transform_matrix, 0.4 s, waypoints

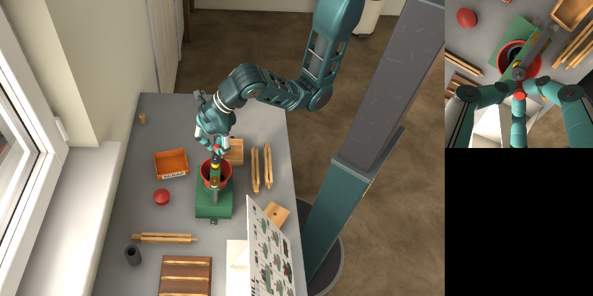R 208 261 266, 1 0 -100, -74 -67 -1, 10, tips 0 -12 151, 12 7 151, -13 7 151. Base. Camera -189 758 1042, 38 -50 -78, -78 -63 3
matrix: 0.672 -0.740 0.008 0.208 -0.740 -0.672 0.004 0.261 0.002 -0.008 -1.000 0.266; gripper: 0.010; thumb: 0.000 -0.012 0.151; index: 0.012 0.007 0.151; middle: -0.013 0.007 0.151
base: 0.000 0.000 0.000

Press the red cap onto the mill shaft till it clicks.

matrix: 0.679 -0.734 -0.004 0.206 -0.734 -0.679 0.000 0.261 -0.003 0.003 -1.000 0.259; gripper: 0.008; thumb: -0.001 0.008 0.139; index: -0.013 -0.005 0.134; middle: 0.013 -0.009 0.133
